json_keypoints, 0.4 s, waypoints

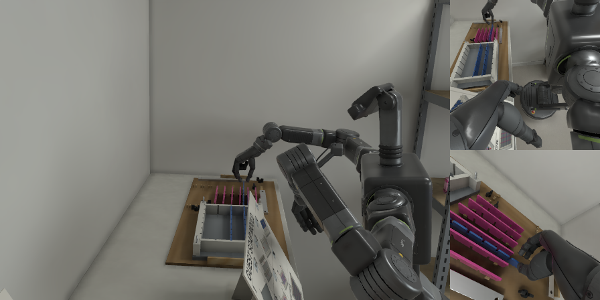R 543 -411 74, 0 0 -100, 98 21 0, 14, tips 15 33 125, 24 61 126, 6 61 125, -10 41 66, -21 39 60. L 186 277 202, -58 4 -81, -36 89 30, 96, tips 15 12 123, 21 -106 124, 4 -106 125, -13 -107 122, -28 -104 102. Base. Camera 196 1338 659, 23 -94 -25, -97 -25 4
{"right": {"points": [543.2, -410.9, 194.1, 526.4, -414.5, 74.1, 559.2, -407.4, 74.0], "thumb": [14.7, 32.7, 124.6], "index": [24.1, 61.2, 125.8], "middle": [6.0, 61.3, 125.1], "ring": [-9.9, 40.6, 66.0], "little": [-21.4, 38.6, 59.6]}, "left": {"points": [256.0, 272.7, 299.9, 165.7, 328.7, 219.4, 207.2, 226.0, 185.0], "thumb": [15.1, 12.0, 123.1], "index": [21.1, -105.7, 124.2], "middle": [4.0, -106.2, 125.3], "ring": [-12.5, -106.9, 121.5], "little": [-28.1, -104.4, 102.2]}, "base": [0.0, 0.0, 0.000]}

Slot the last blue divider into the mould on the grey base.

{"right": {"points": [543.4, -410.3, 170.0, 526.3, -413.9, 50.1, 559.3, -406.8, 50.0], "thumb": [14.7, 32.5, 124.7], "middle": [6.0, 61.8, 125.1], "ring": [-9.9, 40.4, 65.2], "little": [-21.0, 39.1, 59.2]}, "left": {"points": [256.1, 272.9, 299.8, 165.8, 328.7, 219.3, 207.3, 226.0, 185.0]}, "base": [0.1, -0.1, 0.000]}
